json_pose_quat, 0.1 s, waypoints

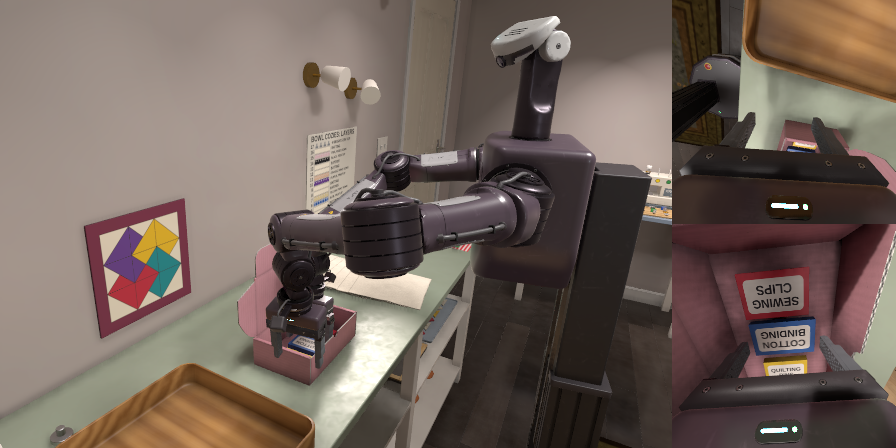R 527 42 857, 1 7 -100, -99 13 0, 101. L 457 261 964, 0 -12 -99, 100 -1 0, 81. Base. Camera 137 983 1517, 31 -90 -32, -94 -34 4
{"right": {"position": [0.527, 0.042, 0.857], "rotation": [0.028, -0.658, 0.752, 0.023], "gripper": 0.101}, "left": {"position": [0.457, 0.261, 0.964], "rotation": [0.043, 0.708, 0.704, -0.044], "gripper": 0.081}, "base": [0.000, 0.000, 0.000]}

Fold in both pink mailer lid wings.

{"right": {"position": [0.527, 0.042, 0.880], "rotation": [0.029, -0.660, 0.751, 0.016]}, "left": {"position": [0.459, 0.260, 0.968], "rotation": [0.041, 0.736, 0.674, -0.044], "gripper": 0.041}}
